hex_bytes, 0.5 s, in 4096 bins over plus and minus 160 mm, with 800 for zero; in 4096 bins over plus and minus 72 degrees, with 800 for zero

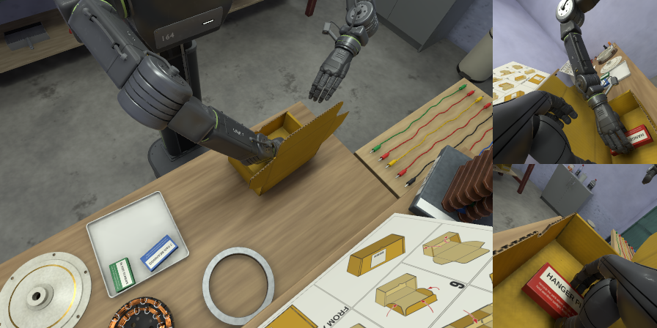R 136 755 443, 8 99 7, 78 -10 62, 40, tips 12 12 104, 17 64 106, 4 65 106, -11 63 102, -23 60 92. L 228 560 536, -20 93 -31, 50 37 78, 62, tips 13 -2 104, 17 -76 105, 4 -77 105, -10 -77 102, -23 -78 90. Base. Camera 778, 5 88 48, 100 -6 0

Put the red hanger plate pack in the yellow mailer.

8017F78048008008007157F46B983E7FF8BD81980487B8117FE8498017FF82F8008008008008008008003BF800800800800800800800800800800800800800800800800800800
